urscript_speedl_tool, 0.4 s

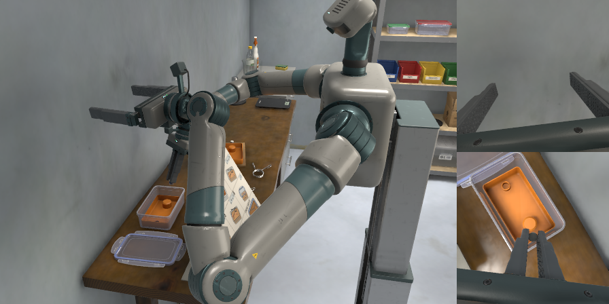R -234 791 1373, -30 92 -25, -64 0 77, 15. L -267 314 914, -86 8 51, 50 -9 86, 128. Base. Camera 907, -1 44 90, 100 2 0

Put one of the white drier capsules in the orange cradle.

speedl(in_tool([0.165, -0.102, 0.083, 0.26, 0.00, -0.64]), a=5) # right
rq_move(254) # right
speedl(in_tool([0.000, -0.002, -0.001, 0.00, 0.00, 0.00]), a=5) # left
rq_move(0) # left
set_base([0.000, 0.000, 0.000])
